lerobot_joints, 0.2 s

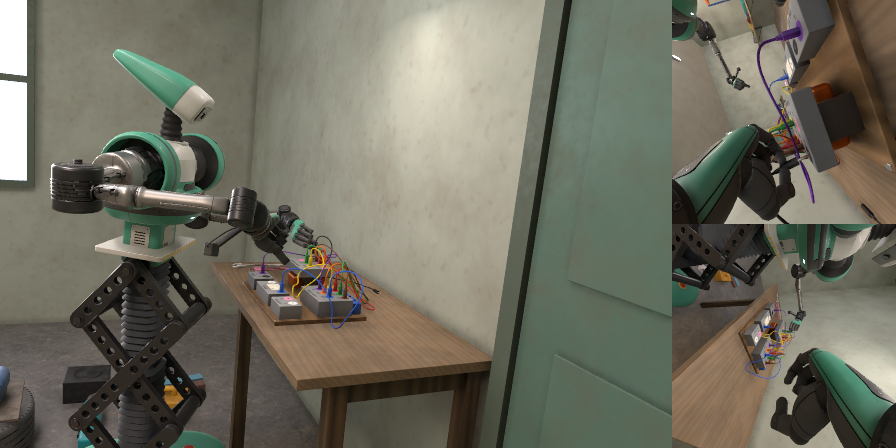R joints -37 87 39 97 -32 73 43, 437 -347 260, 61 40 -68, -46 88 11, 10, tips 17 30 106, 17 65 108, 6 43 74, -10 40 66, -21 39 60. L joints -21 42 28 106 116 -64 -149, 435 355 145, 90 -21 -37, 21 98 -4, 0, tips 18 -36 106, 19 -56 108, 6 -45 62, -10 -43 56, -22 -42 51. Torso joints 311. Base. Camera 629 -1524 545, -7 98 -16, 99 9 9
{"right_j1.pos": -36.7, "right_j2.pos": 86.5, "right_j3.pos": 39.0, "right_j4.pos": 97.2, "right_j5.pos": -32.3, "right_j6.pos": 72.8, "right_j7.pos": 42.9, "right_grip.pos": 10, "right_thumb_x.pos": 17.1, "right_thumb_y.pos": 29.5, "right_thumb_z.pos": 106.4, "right_index_x.pos": 17.5, "right_index_y.pos": 64.9, "right_index_z.pos": 107.7, "right_middle_x.pos": 6.4, "right_middle_y.pos": 43.4, "right_middle_z.pos": 74.2, "right_ring_x.pos": -9.8, "right_ring_y.pos": 40.4, "right_ring_z.pos": 66.1, "right_little_x.pos": -21.1, "right_little_y.pos": 38.8, "right_little_z.pos": 59.7, "left_j1.pos": -20.8, "left_j2.pos": 41.8, "left_j3.pos": 27.8, "left_j4.pos": 105.8, "left_j5.pos": 116.5, "left_j6.pos": -63.9, "left_j7.pos": -149.4, "left_grip.pos": 0, "left_thumb_x.pos": 18.2, "left_thumb_y.pos": -36.0, "left_thumb_z.pos": 105.9, "left_index_x.pos": 19.0, "left_index_y.pos": -56.0, "left_index_z.pos": 108.1, "left_middle_x.pos": 6.5, "left_middle_y.pos": -45.5, "left_middle_z.pos": 62.3, "left_ring_x.pos": -9.8, "left_ring_y.pos": -43.0, "left_ring_z.pos": 55.8, "left_little_x.pos": -21.8, "left_little_y.pos": -42.1, "left_little_z.pos": 50.6, "t1.pos": 310.7, "forward.pos": 0.0, "left.pos": 0.0, "turn_left.pos": 0.0}

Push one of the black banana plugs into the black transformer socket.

{"right_j1.pos": -36.7, "right_j2.pos": 86.5, "right_j3.pos": 39.1, "right_j4.pos": 97.2, "right_j5.pos": -32.3, "right_j6.pos": 72.9, "right_j7.pos": 42.9, "right_grip.pos": 10, "right_thumb_x.pos": 16.7, "right_thumb_y.pos": 28.7, "right_thumb_z.pos": 106.4, "right_index_x.pos": 17.3, "right_index_y.pos": 65.4, "right_index_z.pos": 107.2, "right_middle_x.pos": 6.3, "right_middle_y.pos": 43.7, "right_middle_z.pos": 73.8, "right_ring_x.pos": -9.8, "right_ring_y.pos": 40.7, "right_ring_z.pos": 65.5, "right_little_x.pos": -21.3, "right_little_y.pos": 39.2, "right_little_z.pos": 59.3, "left_j1.pos": -20.7, "left_j2.pos": 41.7, "left_j3.pos": 27.9, "left_j4.pos": 105.8, "left_j5.pos": 116.5, "left_j6.pos": -64.0, "left_j7.pos": -149.4, "left_grip.pos": 1, "left_thumb_x.pos": 21.2, "left_thumb_y.pos": -53.0, "left_thumb_z.pos": 94.9, "left_index_x.pos": 23.0, "left_index_y.pos": -38.0, "left_index_z.pos": 95.1, "left_middle_x.pos": 6.5, "left_middle_y.pos": -45.5, "left_middle_z.pos": 61.3, "left_ring_x.pos": -10.8, "left_ring_y.pos": -44.0, "left_ring_z.pos": 54.8, "left_little_x.pos": -21.9, "left_little_y.pos": -42.1, "left_little_z.pos": 51.2, "t1.pos": 310.8, "forward.pos": 0.0, "left.pos": 0.0, "turn_left.pos": 0.0}
